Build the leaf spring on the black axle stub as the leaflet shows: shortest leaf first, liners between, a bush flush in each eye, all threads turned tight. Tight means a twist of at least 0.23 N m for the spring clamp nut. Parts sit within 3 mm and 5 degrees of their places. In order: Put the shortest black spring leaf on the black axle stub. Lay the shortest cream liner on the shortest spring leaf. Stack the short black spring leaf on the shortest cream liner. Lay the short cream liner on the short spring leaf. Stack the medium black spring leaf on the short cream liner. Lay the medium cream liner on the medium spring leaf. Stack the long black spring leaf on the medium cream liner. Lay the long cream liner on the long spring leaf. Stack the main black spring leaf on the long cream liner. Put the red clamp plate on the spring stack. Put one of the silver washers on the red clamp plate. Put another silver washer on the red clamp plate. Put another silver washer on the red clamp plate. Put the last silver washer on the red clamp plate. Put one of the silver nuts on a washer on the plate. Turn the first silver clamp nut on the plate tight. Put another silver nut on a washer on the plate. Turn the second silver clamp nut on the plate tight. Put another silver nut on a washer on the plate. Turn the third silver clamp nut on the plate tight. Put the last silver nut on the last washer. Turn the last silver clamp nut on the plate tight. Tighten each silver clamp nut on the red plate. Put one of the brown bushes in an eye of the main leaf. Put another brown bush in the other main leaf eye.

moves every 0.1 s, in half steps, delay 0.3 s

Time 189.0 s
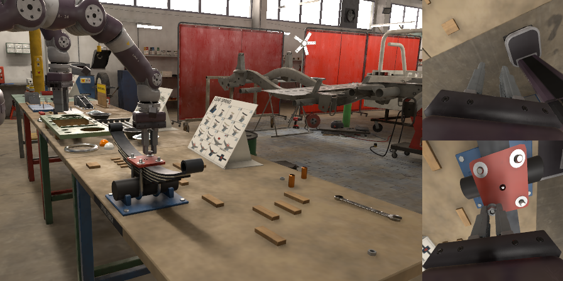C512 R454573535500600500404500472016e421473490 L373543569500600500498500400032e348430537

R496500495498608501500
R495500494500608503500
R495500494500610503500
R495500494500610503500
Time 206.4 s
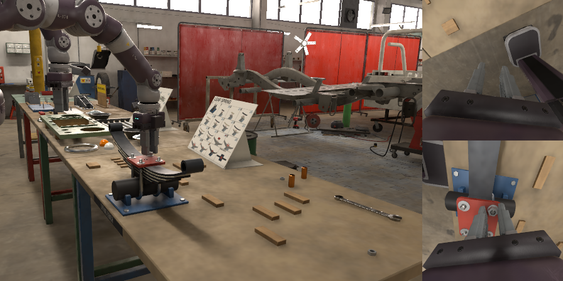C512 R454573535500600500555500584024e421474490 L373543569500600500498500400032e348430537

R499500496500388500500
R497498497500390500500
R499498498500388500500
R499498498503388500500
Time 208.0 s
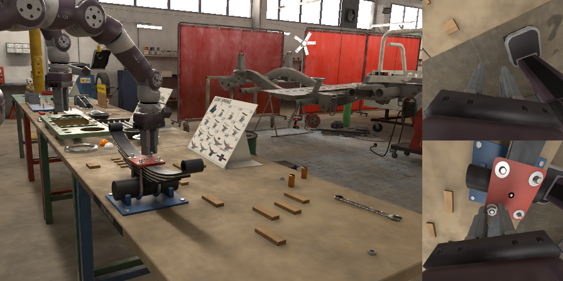C512 R454573534499600499452499412024e421474490 L373543569500600500498500400032e348430537

R499498498502432499500
R499498498502474499500
Re505496506
R500498497500500500476
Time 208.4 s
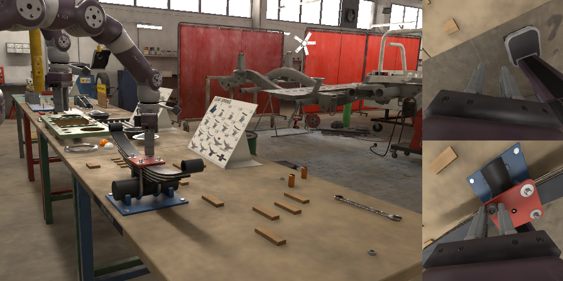C512 R454573534500600499535499406024e421474490 L373543569500600500498500400032e348430537

hold
hold
R499498498
R499498498500508500500
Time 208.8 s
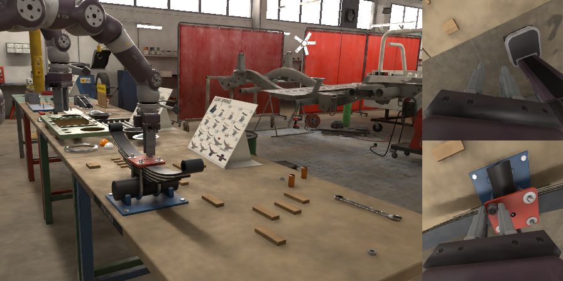C512 R454574534500600499540499408022e421473490 L373543569500600500498500400032e348430537

R499498498500546500500
R499498498500586500500
R499498498500608500500
R500498497500612500500
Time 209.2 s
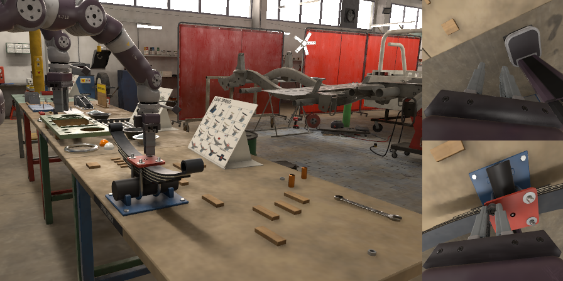C512 R454574534500600499538499408016e421473490 L373543569500600500498500400032e348430537

R499498496500610500500
R499498496500612500500
R499498496500612500500
R499498496500612503500
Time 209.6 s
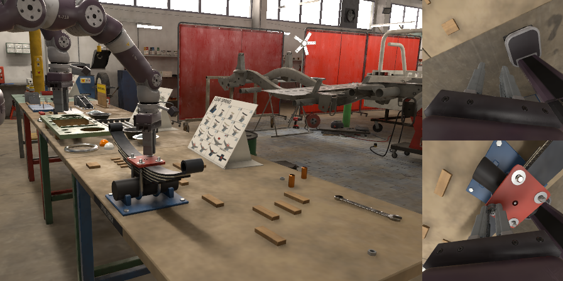C512 R454574535500600500461500408016e421473490 L373543569500600500498500400032e348430537

R498498494500612503500
R498498494498610501500
R498498494498612501500
R498498494498612501500
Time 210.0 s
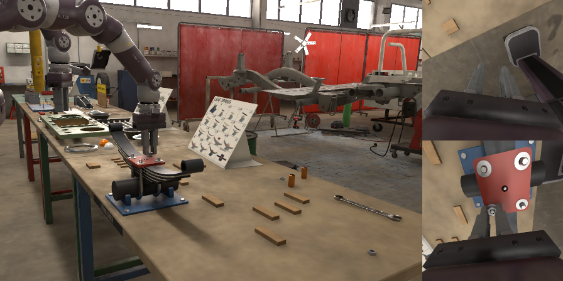C512 R454574535500600500406500465016e421473490 L373543569500600500498500400032e348429537

R495498494498612501500
R495498494498612501500
R495498494500612503500
R495498494500612503500
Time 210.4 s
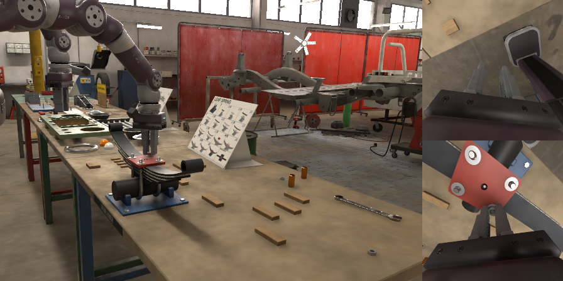C512 R455574535500600500410500543016e421473490 L373543569500600500498500400032e348429537

R493498495500612503500
R493498495500612503500
R493498495500612503500
R495498497500610503500
